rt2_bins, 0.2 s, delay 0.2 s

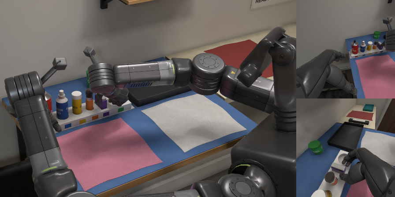R 690 -18 66, 56 -6 -83, -23 -97 -9, 26, tips 14 26 125, 24 68 126, 6 67 126, -10 41 61, -21 39 56. L 602 295 191, -6 -45 -89, -99 12 1, 96, tips 15 12 123, 21 -106 124, 4 -106 125, -13 -107 122, -28 -104 102. Base. Camera -199 911 880, 52 -67 -53, -77 -64 5

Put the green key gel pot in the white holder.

0 129 117 146 127 126 147 185 128 128 128 128 128 128 128 128 128 128 128 128 128 128 128 128 128 128 128 128 128 0 128 128 128 128 128 128 128 128 128 128 128 128 128 128 128 128 128 128
